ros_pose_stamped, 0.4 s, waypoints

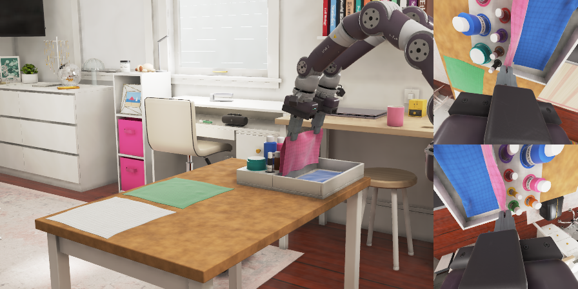R 569 -75 162, 25 0 -97, 97 1 25, 2. L 565 90 165, 26 0 -97, -97 -1 -26, 2. Base. Camera -261 1554 465, 60 -78 -19, -79 -61 -2
right_pose: {position: {x: 0.5691, y: -0.0752, z: 0.1618}, orientation: {x: 0.699, y: 0.704, z: 0.089, w: 0.088}}
right_gripper: {position: 0.0021}
left_pose: {position: {x: 0.5650, y: 0.0897, z: 0.1648}, orientation: {x: -0.706, y: 0.696, z: -0.093, w: 0.093}}
left_gripper: {position: 0.0022}
base: {forward: 0.0000, left: 0.0000, turn_left: 0.000}

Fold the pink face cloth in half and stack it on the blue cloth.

right_pose: {position: {x: 0.5712, y: -0.0749, z: 0.1438}, orientation: {x: 0.699, y: 0.704, z: 0.091, w: 0.089}}
right_gripper: {position: 0.0000}
left_pose: {position: {x: 0.5680, y: 0.0896, z: 0.1465}, orientation: {x: -0.705, y: 0.696, z: -0.094, w: 0.095}}
left_gripper: {position: 0.0000}
base: {forward: 0.0000, left: 0.0001, turn_left: 0.000}
